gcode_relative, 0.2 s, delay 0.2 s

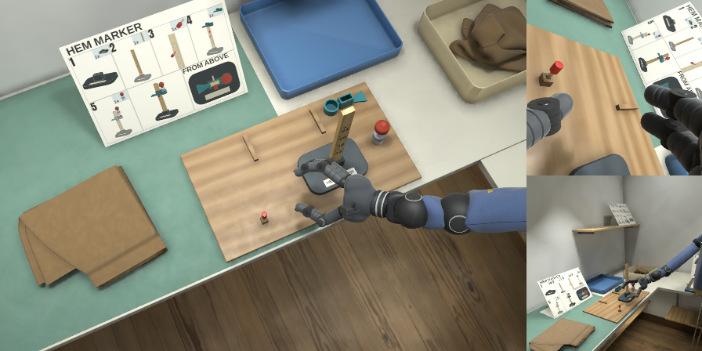R 692 -107 139, 65 66 -38, 70 -32 64, 69, tips 0 -52 177, 15 39 178, -15 39 178. Base. Camera 255 181 1441, 36 -15 -92, -38 -93 0

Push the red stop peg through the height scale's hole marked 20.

G91 G1 X-0.6 Y13.1 Z0.1 A-8.4 B1.0 C8.2 S46.9
M100 (thumb) 0.0 1.2 0.0
M100 (index) 0.0 -2.0 0.1
M100 (middle) 0.0 -1.7 0.1
